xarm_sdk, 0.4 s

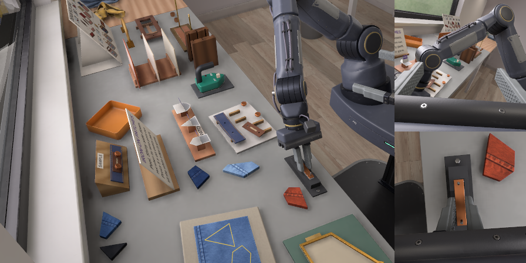R 478 1 35, 9 40 -91, 98 -21 0, 14. L 346 54 318, 23 -97 -7, -94 -24 24, 110. Camera 1012 494 826, -31 -68 -66, -85 51 -13
right.set_servo_cartesian([478.2, 0.9, 35.3, -179.9, -24.4, 77.6])
right.set_gripper_position(110)
left.set_servo_cartesian([345.8, 54.3, 317.6, 106.1, -75.5, -2.5])
left.set_gripper_position(850)

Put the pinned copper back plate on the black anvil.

right.set_servo_cartesian([478.6, 1.1, 32.0, -180.0, -24.4, 77.6])
right.set_gripper_position(91)
left.set_servo_cartesian([345.3, 54.1, 318.0, 106.2, -75.6, -2.7])
